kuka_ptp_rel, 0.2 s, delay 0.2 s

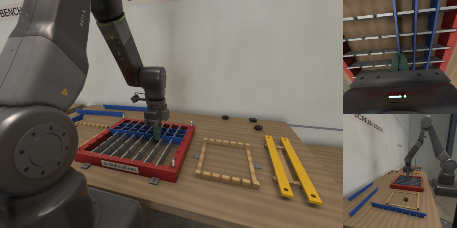R joints -2 39 108 0 33 -89, 449 -49 38, 0 0 -100, 100 1 0, 4. Torso joints 495. Base. Camera -61 -279 345, 88 30 -36, 31 -95 -2

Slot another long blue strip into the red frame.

PTP_REL {A1 -0.02, A2 0.35, A3 0.00, A4 -0.14, A5 -0.31, A6 0.14}
GRIP(0.0)
